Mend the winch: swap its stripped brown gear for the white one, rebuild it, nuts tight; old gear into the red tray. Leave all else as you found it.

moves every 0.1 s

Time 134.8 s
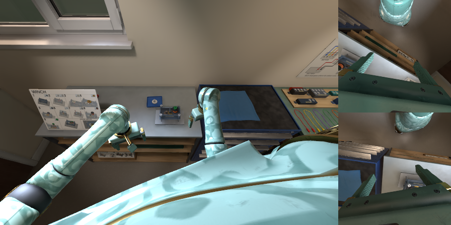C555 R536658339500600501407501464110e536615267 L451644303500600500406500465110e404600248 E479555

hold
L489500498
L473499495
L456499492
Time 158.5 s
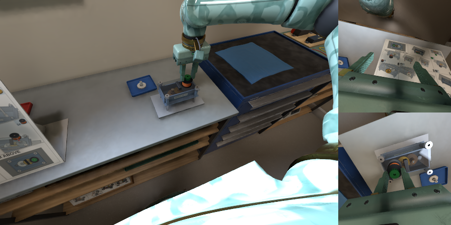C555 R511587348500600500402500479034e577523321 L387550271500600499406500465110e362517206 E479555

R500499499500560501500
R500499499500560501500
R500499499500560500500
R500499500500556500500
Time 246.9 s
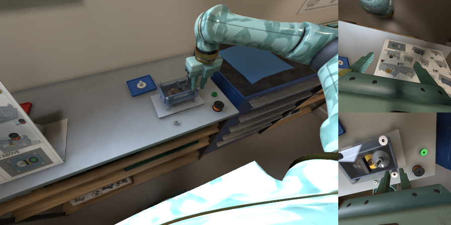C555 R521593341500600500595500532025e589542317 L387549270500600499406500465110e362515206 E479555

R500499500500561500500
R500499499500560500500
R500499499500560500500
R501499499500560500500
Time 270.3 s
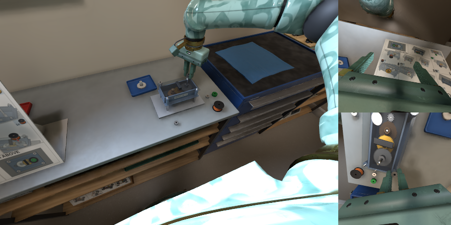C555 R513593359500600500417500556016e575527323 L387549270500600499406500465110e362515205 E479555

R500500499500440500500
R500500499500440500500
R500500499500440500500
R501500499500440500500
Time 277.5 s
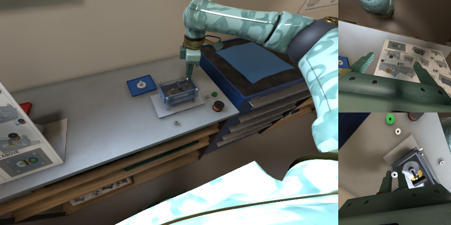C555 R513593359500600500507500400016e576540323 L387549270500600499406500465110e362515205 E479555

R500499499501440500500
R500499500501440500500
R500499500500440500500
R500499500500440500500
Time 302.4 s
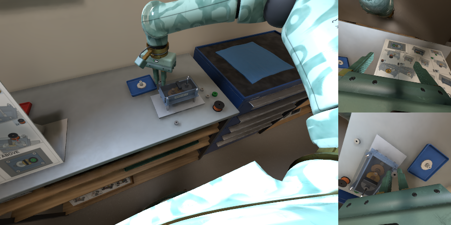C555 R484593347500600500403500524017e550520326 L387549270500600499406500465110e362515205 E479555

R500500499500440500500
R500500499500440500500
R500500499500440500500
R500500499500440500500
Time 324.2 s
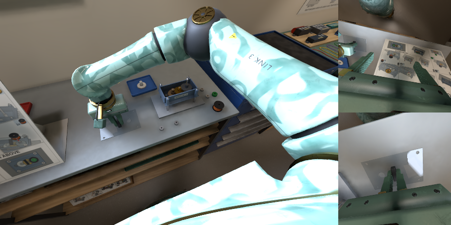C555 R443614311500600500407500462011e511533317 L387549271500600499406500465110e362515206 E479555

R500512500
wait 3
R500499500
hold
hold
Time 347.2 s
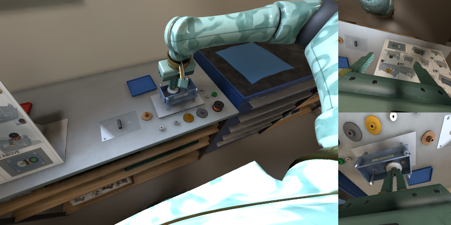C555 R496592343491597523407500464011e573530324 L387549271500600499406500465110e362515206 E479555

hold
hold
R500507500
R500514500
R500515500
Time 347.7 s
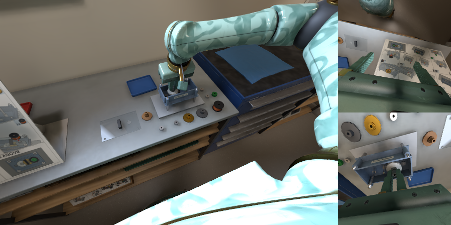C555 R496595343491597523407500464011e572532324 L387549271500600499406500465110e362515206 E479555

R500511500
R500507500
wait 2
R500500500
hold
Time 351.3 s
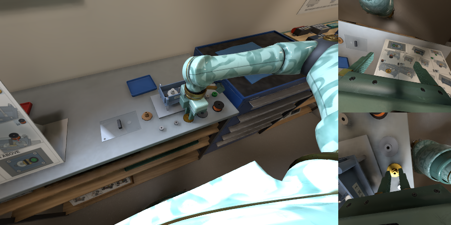C555 R513612321500600500538500407022e585546319 L387549271500600499406500465110e362515206 E479555

hold
hold
hold
R500499500500500500486
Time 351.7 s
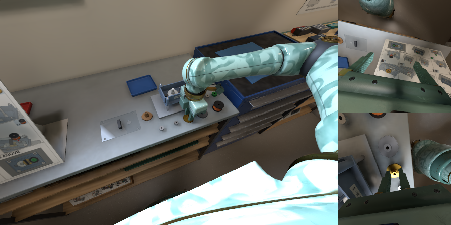C555 R513613321500600500538500407020e585547319 L387549271500600499406500465110e362515206 E479555

hold
hold
hold
R500499500500500500495
R500497500
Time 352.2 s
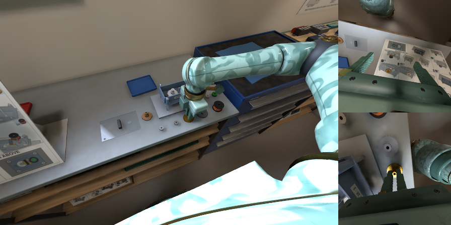C555 R513613321500600500538500407011e585547319 L387549271500600499406500465110e362515206 E479555

R500491500
R500471501
R499451504
R495440513
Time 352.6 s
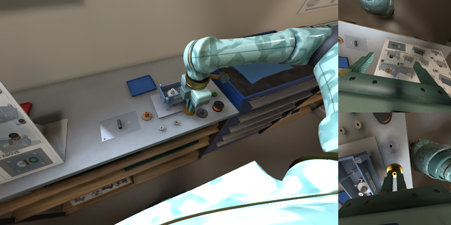C555 R513599322500600500538500407011e585541320 L387549271500600499406500465110e362515206 E479555

R490441524500501500500
R483462540
R479487551
R482508544
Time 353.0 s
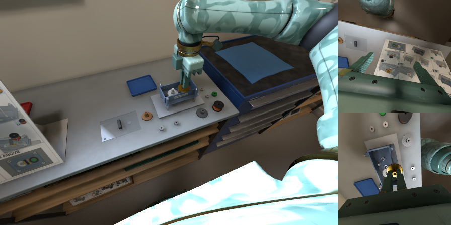C555 R506586340500600499537499407011e577532323 L387549271500600499406500465110e362515206 E479555

R489517529
R496512514
R499504504
hold
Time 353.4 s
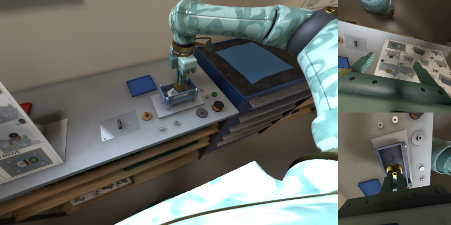C555 R504590345500600500537500407011e573536324 L387549271500600499406500465110e362515206 E479555

hold
R500502500
R500503499
R500505499
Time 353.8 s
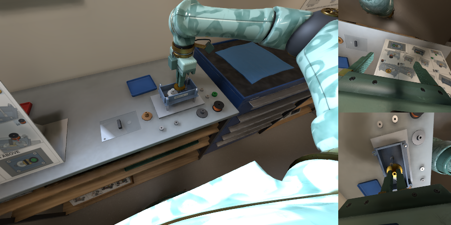C555 R503591345500600500537500407011e573536324 L387549271500600499406500465110e362515206 E479555

R500506499
hold
hold
hold
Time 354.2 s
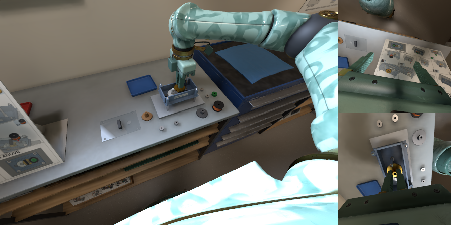C555 R503593345500600500537500407011e573537324 L387549271500600499406500465110e362515206 E479555

R500508500
R500516500
R500512500
hold
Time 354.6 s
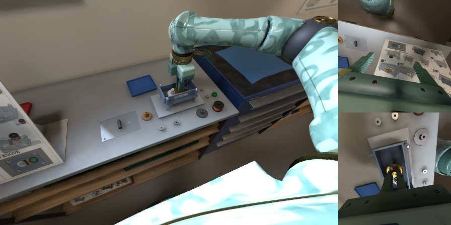C555 R503597345500600500537500407011e573540325 L387549271500600499406500465110e362515206 E479555

R500501499
hold
R500501499500500500515
hold
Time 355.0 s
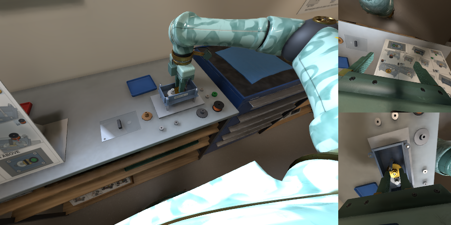C555 R503597345500600500537500407026e573540325 L387549271500600499406500465110e362515206 E479555

hold
hold
R500497500
R500487500
R502474499500504500500
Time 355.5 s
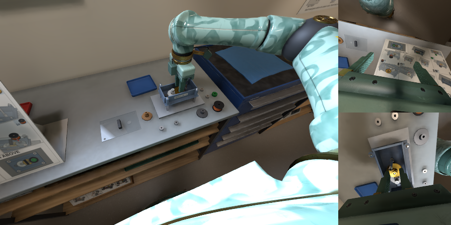C555 R503595345500600500537500407026e573539324 L387549270500600499406500465110e362515206 E479555

R508460494500520500500
R516455488500537500500
R530476478500549500500
R541504471499556500500
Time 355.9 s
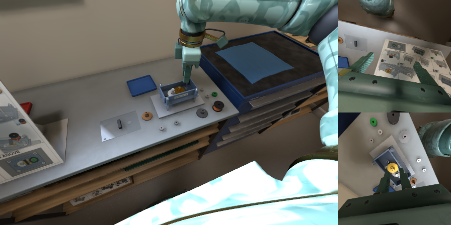C555 R510581340500600501491501400026e580527321 L387549271500600499406500465110e362515206 E479555

R543527470499559500500
R538539473499558500500
R528547478499554500500
R520548484499546500500
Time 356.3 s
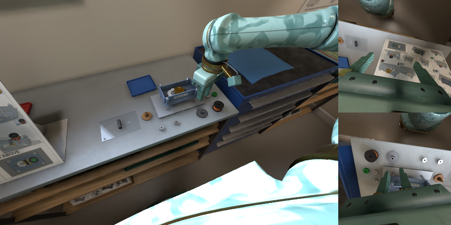C555 R526596329500600501420500440026e595531313 L387549271500600499406500465110e362515206 E479555

R511539491499528500500
R504527497
R501514500
hold
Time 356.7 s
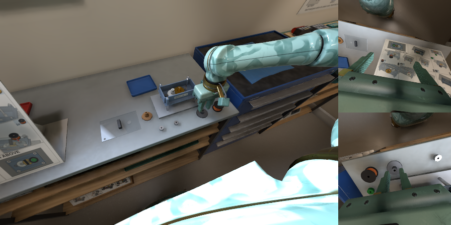C555 R528609327500600500407500462026e597536312 L387549270500600499406500465110e362515206 E479555

hold
hold
R500510499501500500500
R500520499
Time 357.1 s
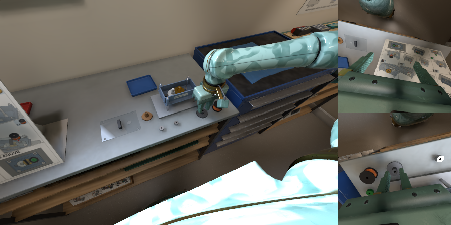C555 R528612327500600500408500462026e597537312 L387549271500600499406500465110e362515206 E479555

R500516499
hold
hold
hold
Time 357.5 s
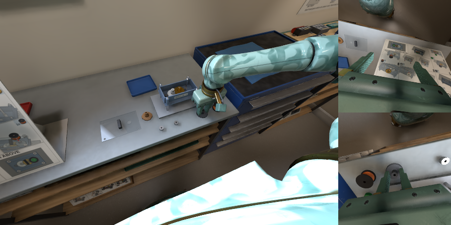C555 R528615327500600501408500462026e596539313 L387549271500600499406500465110e362515206 E479555

R500499500500500500483
hold
hold
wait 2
R500497499500500500494
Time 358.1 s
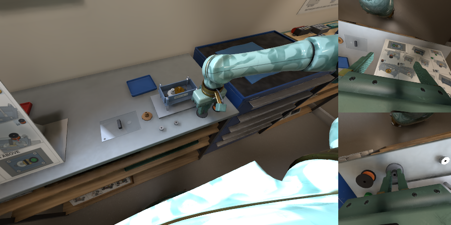C555 R528615327500600501408500462015e596539313 L387549271500600499406500465110e362515206 E479555

R500491500500498500500
R500475501500490500500
R499459502500479500500
R495448505500466500500
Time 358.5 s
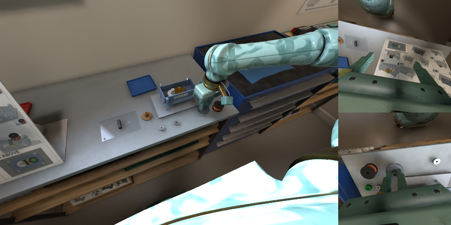C555 R528605327500600501414500448015e598535312 L387549271500600499406500465110e362515206 E479555

R491444510500455500500
R485447518500447499500
R478454526500442499500e476481514
R471469533500444499500
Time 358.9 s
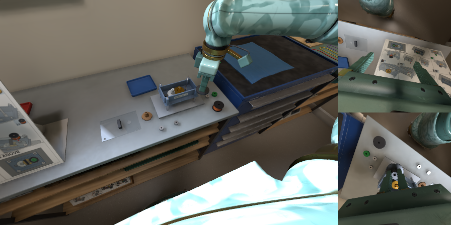C555 R522583334500600500473500404015e592527315 L387549271500600499406500465110e362515206 E479555

R468484536501449500500
R475499530501460500500
R484507520501472501500
R493507509501485501500
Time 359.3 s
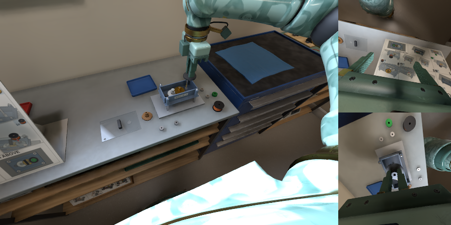C555 R512580346500600499528499404015e579529321 L387549270500600499406500465110e362515205 E479555

hold
R500500500
R500499500500500500500
hold
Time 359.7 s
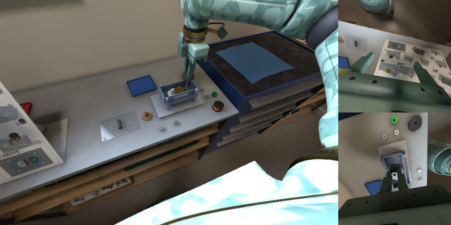C555 R511582348500600500537500407015e579530322 L387549271500600499406500465110e362515206 E479555

R500500499
R500501499
R500503499
R500505500
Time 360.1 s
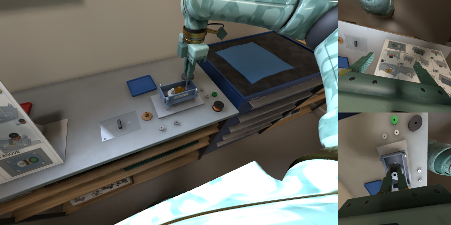C555 R511582348500600500537500407015e578531322 L387549271500600499406500465110e362515206 E479555

R501506500
hold
R500500499
R500499499
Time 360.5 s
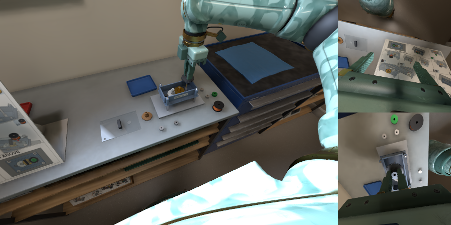C555 R511584348500600500537500407015e579532322 L387549271500600499406500465110e362515206 E479555

hold
R500501500
R500508500
R500516499
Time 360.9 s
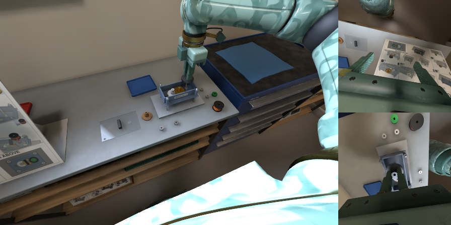C555 R511585348500600500537500407015e578532322 L387549271500600499406500465110e362515206 E479555

R500522500
R500522500
R500519500
R500514499
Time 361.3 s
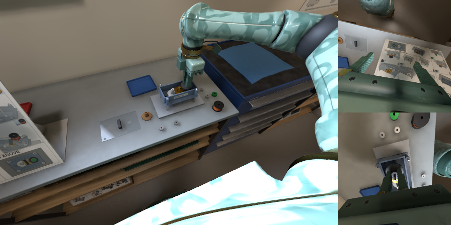C555 R511595348500600500537500407015e579537322 L387549271500600499406500465110e362515206 E479555

R500507499
hold
hold
R500501500500500500511
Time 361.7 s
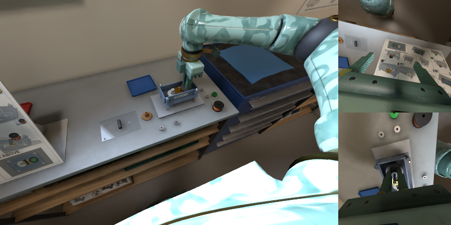C555 R511597348500600500537500407015e579538322 L387549271500600499406500465110e362515206 E479555

hold
hold
hold
R501494499
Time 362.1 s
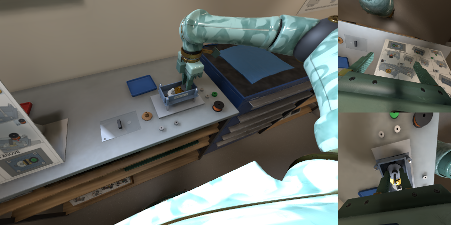C555 R511597348500600500537500407026e579539322 L387549271500600499406500465110e362515206 E479555

R501486500
R500476500
R500467499
R488468493500502500500
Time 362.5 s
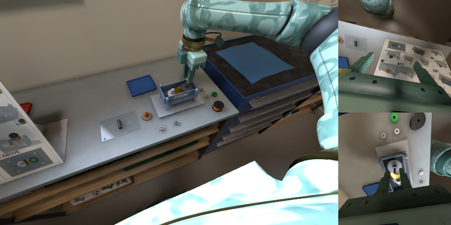C555 R510586348499600500536501407026e579534322 L387549271500600499406500465110e362515206 E479555

R468479482500507499500
R452494474500515499500
R446505471500523500500
R445511471500530501500
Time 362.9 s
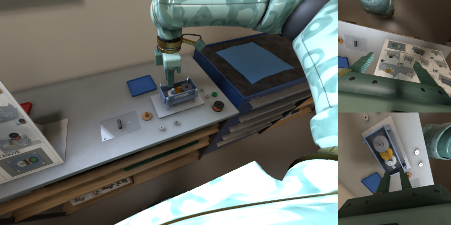C555 R490584337500600501511500401026e564527326 L387549271500600499406500465110e362515206 E479555

R446514471500536501500
R446517471500541501500
R446519471500544501500
R447521471500544501500
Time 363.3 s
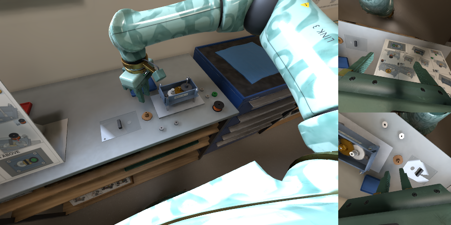C555 R470591326501600500460501409026e541524326 L387549271500600499406500465110e362515206 E479555

R448523472500542501500
R450526473500539501500
R454530475500534501500
R464529480500527501500
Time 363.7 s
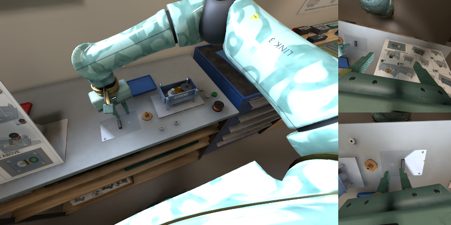C555 R447604314502600500414501449026e517526320 L387549271500600499406500465110e362515206 E479555

R478525488500519502500
R489517495500511502500
R497508499
hold
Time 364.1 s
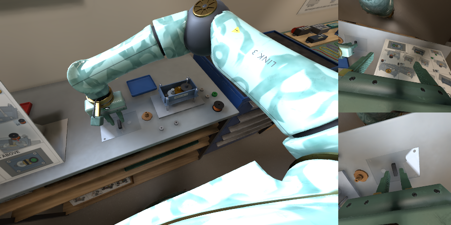C555 R443610311500600500408500462026e510530317 L387549271500600499406500465110e362515206 E479555

hold
hold
R500511500500501500497
R500521500
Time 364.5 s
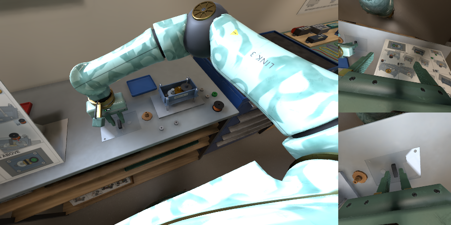C555 R443613312500600499407500462023e510531317 L387549271500600499406500465110e362515206 E479555

R500516500
hold
hold
hold
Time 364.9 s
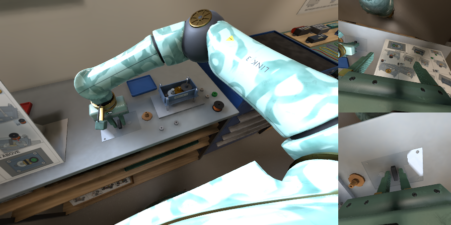C555 R443615312500600500407500463023e510534317 L387549271500600499406500465110e362515206 E479555

hold
hold
R500500499500500500483
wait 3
R500498500
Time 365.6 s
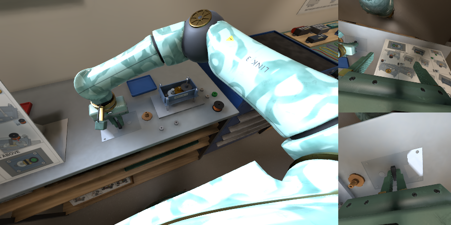C555 R443616312500600500407500463011e510534317 L387549271500600499406500465110e362515206 E479555

R500495500
R504483502
R511465505
R522454511
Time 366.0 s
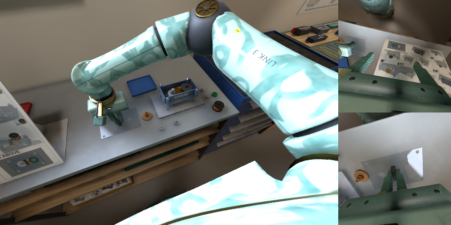C555 R445608313500600500407500462011e513529318 L387549271500600499406500465110e362515206 E479555

R534453518
R544458524
R550463527
R553469528e553478506
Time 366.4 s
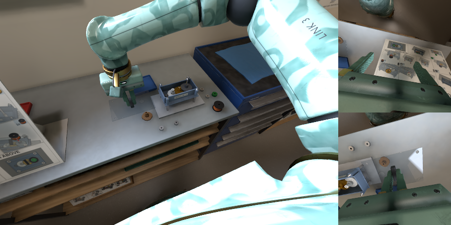C555 R461590322499600500407499462011e532517323 L387549271500600499406500465110e362515206 E479555

R555474529500501499500
R557479530
R558483531
R558491531
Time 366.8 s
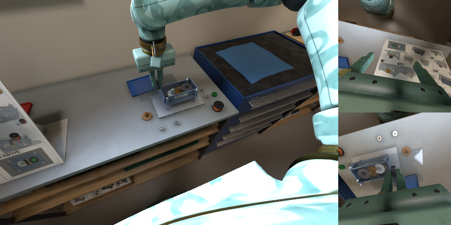C555 R485581335499600500407499463011e555513323 L387549271500600499406500465110e362516206 E479555

R557501530
R543513523
R521526511
R506526503
